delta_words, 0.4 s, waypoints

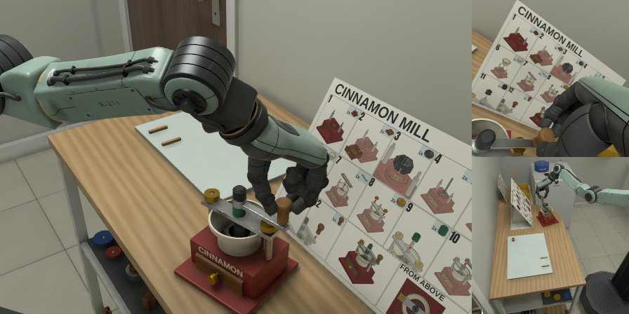R 69 472 593, 1 100 -1, 94 -1 35, 18, tips 20 36 149, 31 74 150, 8 72 150, -14 52 68. Base. Camera 668, 0 55 83, 100 0 0

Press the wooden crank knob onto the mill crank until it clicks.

R right 1 down 7 tipaway 0 close 14t501514496i499493498m500494497r499499500 B500500500
